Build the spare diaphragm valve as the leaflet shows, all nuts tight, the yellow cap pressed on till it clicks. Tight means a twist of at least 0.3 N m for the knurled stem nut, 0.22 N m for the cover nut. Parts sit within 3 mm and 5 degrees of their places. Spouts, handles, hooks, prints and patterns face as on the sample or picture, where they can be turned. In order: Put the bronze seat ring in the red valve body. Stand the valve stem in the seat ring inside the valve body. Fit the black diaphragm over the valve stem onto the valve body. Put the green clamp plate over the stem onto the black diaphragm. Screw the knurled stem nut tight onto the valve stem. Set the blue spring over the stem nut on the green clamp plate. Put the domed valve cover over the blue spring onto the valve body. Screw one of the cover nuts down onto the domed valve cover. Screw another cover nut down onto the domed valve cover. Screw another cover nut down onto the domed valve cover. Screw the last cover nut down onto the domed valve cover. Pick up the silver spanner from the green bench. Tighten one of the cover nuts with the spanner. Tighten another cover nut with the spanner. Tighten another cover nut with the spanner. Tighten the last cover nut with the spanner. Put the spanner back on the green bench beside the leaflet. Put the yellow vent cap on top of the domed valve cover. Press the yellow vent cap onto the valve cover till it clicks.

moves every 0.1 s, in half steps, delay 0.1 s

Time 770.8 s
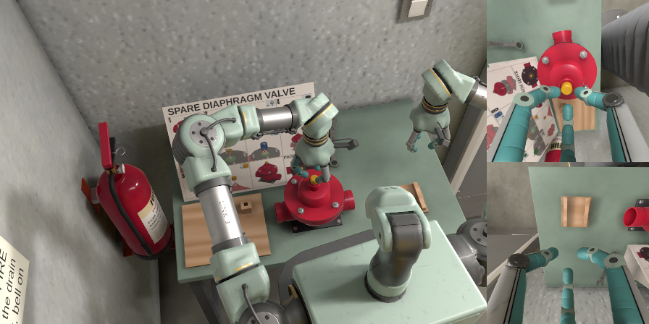C555 R591777448500600500408500538034t500474647i522513647m478513646e649733411 L517772425499600500549500413025t500520647i518489646m482490646e456694395

Lt500495500i496502500m504502500
Lt500495500i496502500m504503500
Lt500495500i496503500m504503500
Lt500495500i496503500m504503500
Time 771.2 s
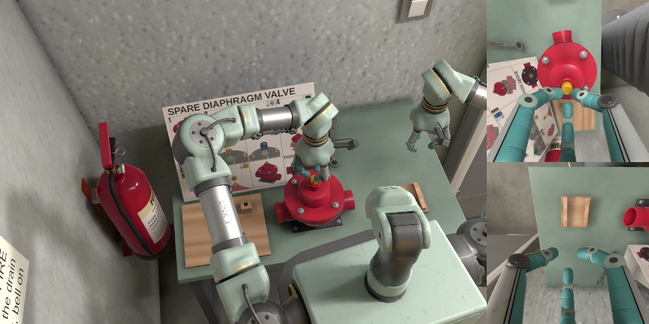C555 R591777448500600500408500538034t500474647i522513647m478513646e649733411 L517772425500600500549500413014t500514647i514492646m486492647e456694395

Lt500495500i496503500m505502500
Lt500495500i496502500m505502500
Lt500495500i496502500m505503500
Li496502500m505503500
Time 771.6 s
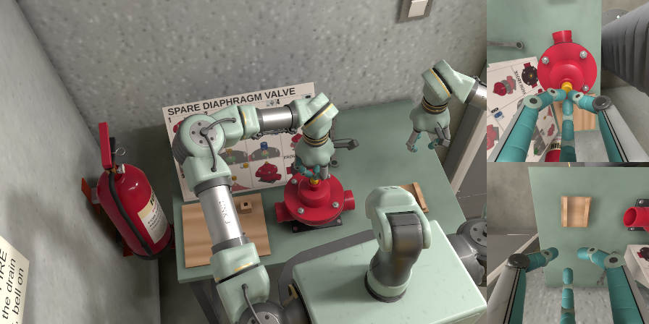C555 R591777448500600500408500538034t500474647i522513647m478513646e649733411 L517772425500600500549500413003t500507647i509495647m491495647e456694395

Li495503499
Lt500496498i496502498m505503497
Lt500494497i494504497m507504496
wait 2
L499504496
L497510497
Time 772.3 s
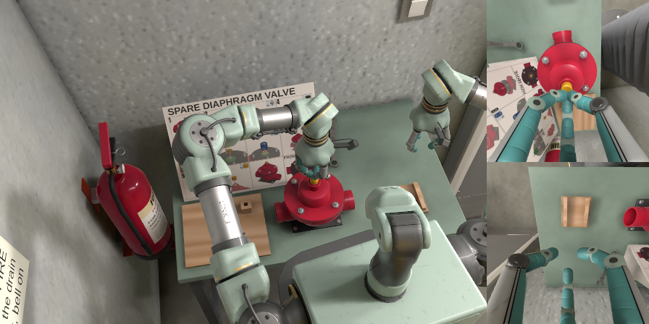C555 R591777448500600500408500538034t500474647i522513647m478513646e649733411 L517772425500600500549500413000t500506647i507496647m494495648e456694395

L497516497
L499516499t500495497i495503497m506504496
L500516497
L500514497
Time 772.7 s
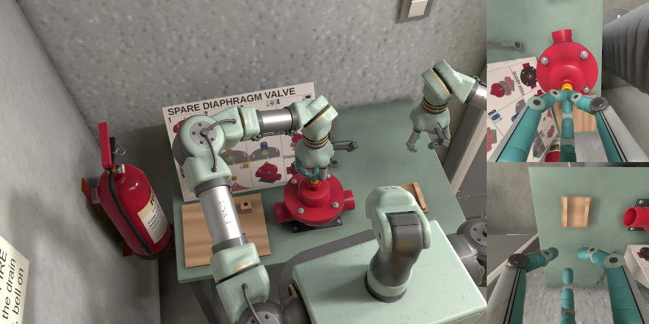C555 R591777448500600500408500538034t500474647i522513647m478513646e649733411 L517774425499600500549500413000t500506647i507496647m494495648e456695395

L499516496t500492496i493505495m509506494
L499520496t500492497i493505496
L499520496
hold
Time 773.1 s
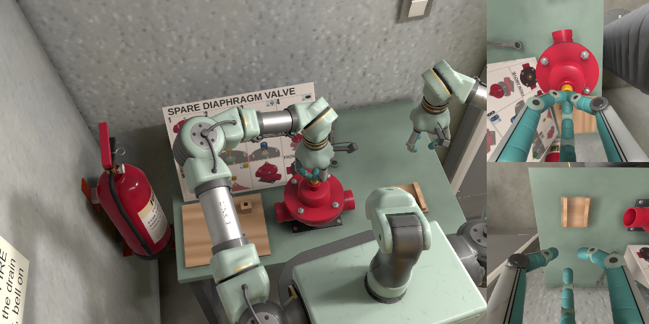C555 R591777447500600500408500538034t500474647i522513647m478513646e649733411 L517775425500600500549500413000t500504646i506495646m493495647e456696396

L499520499
Lm510507495
hold
L499522496
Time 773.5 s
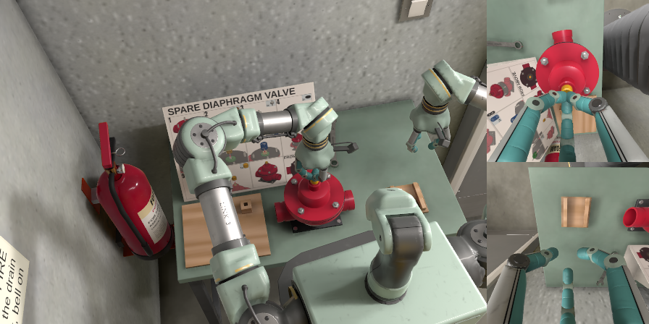C555 R591777447500600500408500538034t500474647i522513647m478513646e649733411 L517775425500600500549500413000t500504646i506494646m493494648e456696396

L499526496
L499532496
hold
hold
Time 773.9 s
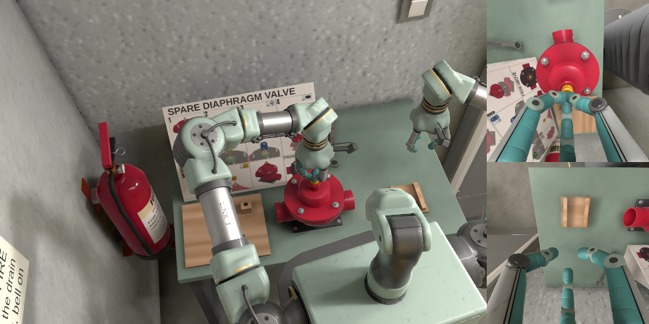C555 R591777447500600500408500538034t500474647i522513647m478513646e649733411 L517775425500600501549501413000t500503646i506494646m493494648e457696396

hold
L499516496
L499502496
L499486496
L499474496
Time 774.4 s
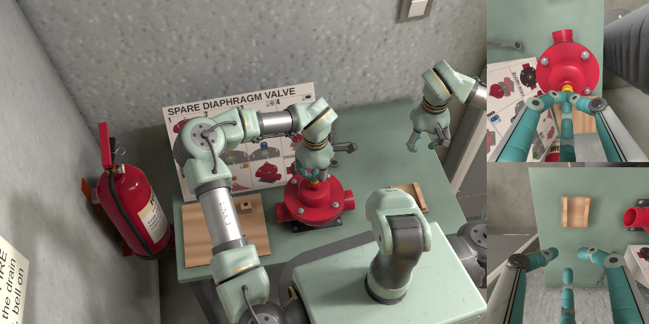C555 R591777448500600500408500538034t500474647i522513647m478513646e649733411 L517775425500600500549500413000t500503646i506494646m493494648e457696396

L500472494t500493496i492507495m510508493
Li491507495m511508493
Lt500491495i489508493m512509492
Lt500490494m513509491
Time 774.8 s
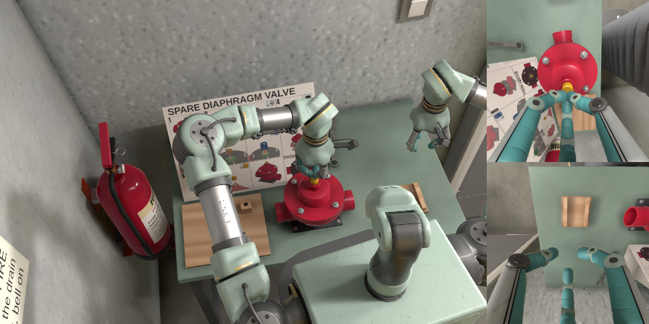C555 R591777448500600500408500538034t500474647i522513647m478513646e649733411 L517772425500600500549500413000t500505647i506495647m494495648e457694395

Lt500489494i488509492m514510491
Li487509491m515510490
Lt500491495i489508493m513509492
L499488496t500496498i496503498m506504497
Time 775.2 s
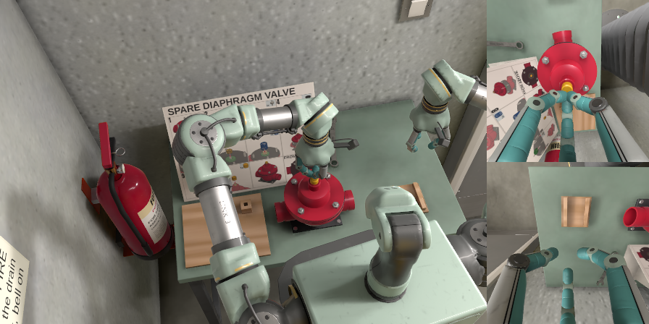C555 R591777448500600500408500538034t500474647i522513647m478513646e649733411 L517772425500600500549500413000t500505647i506495647m494495648e457694395

L499470496t500497498
L485452493m506504496
L459440486i496503497m506504496
L428446477
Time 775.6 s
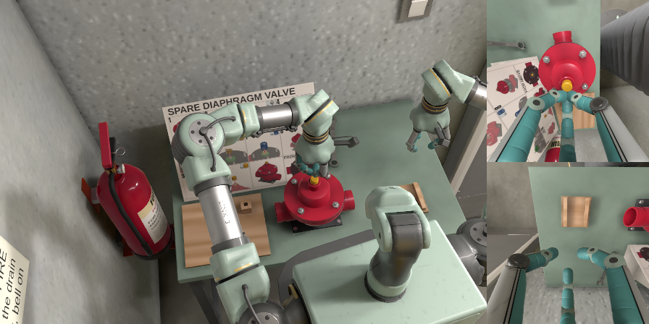C555 R591777448500600500408500538034t500474647i522513647m478513646e649733411 L517768425499600500549500413000t500506647i507495647m493495648e456691394

L400464468
L382484463
L375496462
L375498462
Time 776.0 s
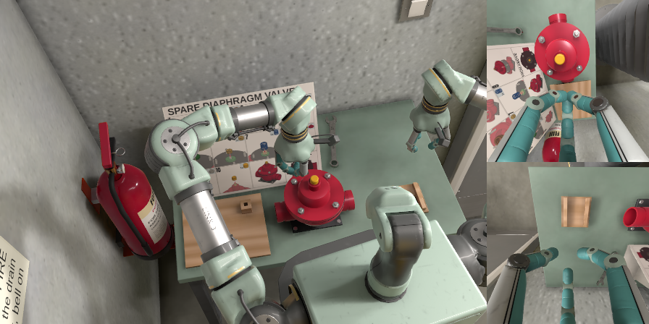C555 R591777448500600500408500538034t500474647i522513647m478513646e649733411 L502761421500600500549500413000t500506647i507495647m493495648e443686386

L378500462i496502498
L393502466m505503497
L416504472
L447504482t500497498
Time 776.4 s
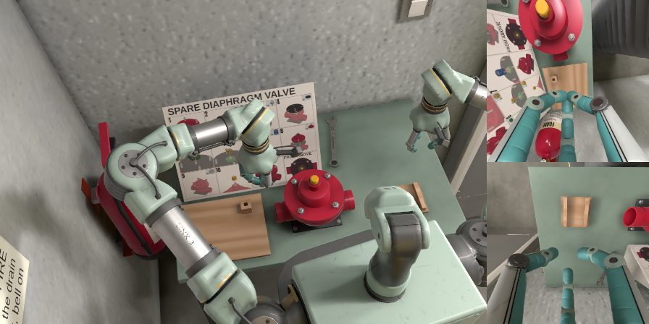C555 R591777448500600500408500538034t500474647i522513647m478513646e649733411 L481762414500600500549500413000t500506647i507495647m493495648e426687374

L473502489
hold
hold
hold
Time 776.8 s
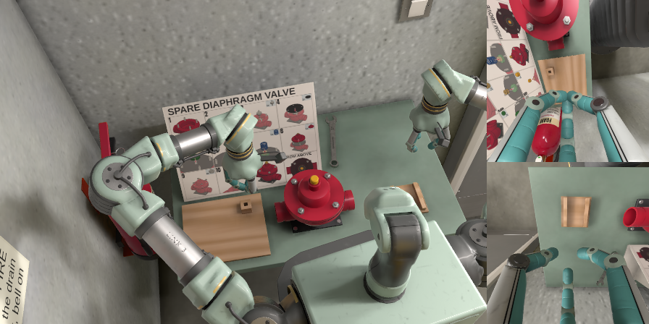C555 R591777448500600500408500538034t500474647i522513647m478513646e649733410 L474762412500600500549500413000t500506647i507495647m493495648e421688369

Lt500499498i498501498m503502497
Lt500508500i505497500m495497499
Lt500517500i513493500m487492499
Lt500519500i515492500m485491500
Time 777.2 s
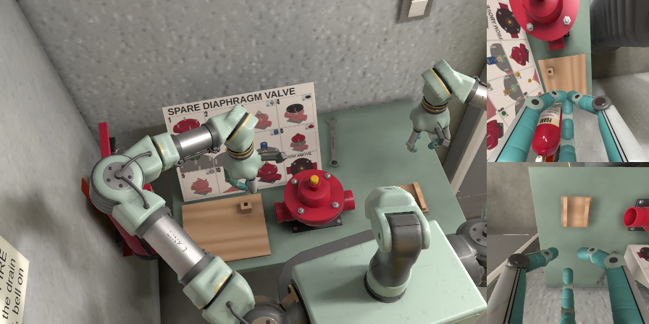C555 R591777448500600500408500538034t500474647i522513647m478513646e649733411 L474762412500600500549500413001t500508646i508495646m492495647e421688369

Lt500512500
Lm494497500
hold
Li500500501
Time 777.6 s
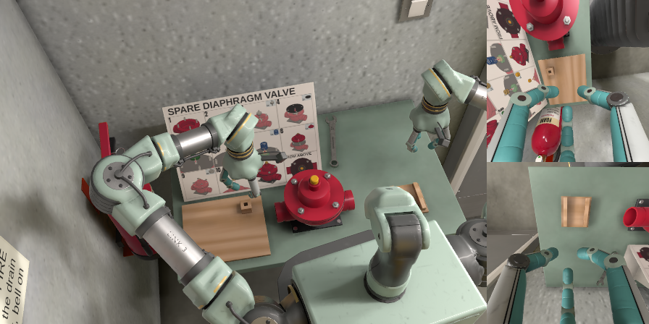C555 R591777448500600500408500538034t500474647i522513647m478513646e649733411 L474762412500600500549500413035t500526646i522487646m478486647e421688369

Lm500501500
Lt500499500
hold
hold
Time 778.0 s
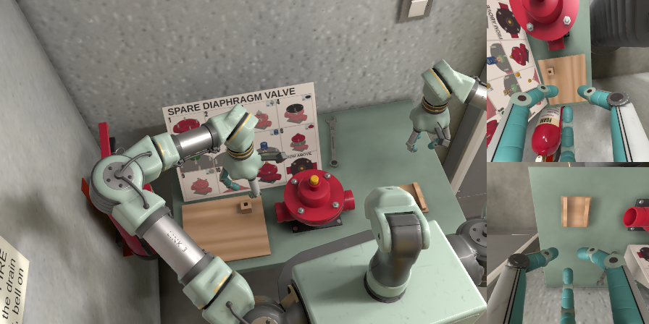C555 R591777448500600500408500538034t500474647i522513647m478513646e649733411 L474762412500600500549500413035t500526646i522487647m478487646e421688369

hold
hold
hold
hold
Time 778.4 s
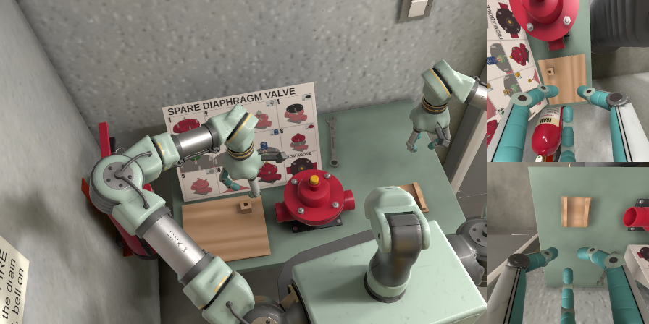C555 R591777448500600500408500538034t500474647i522513647m478513646e649733411 L474762412500600500549500413034t500525646i522487647m478487646e421688369

done
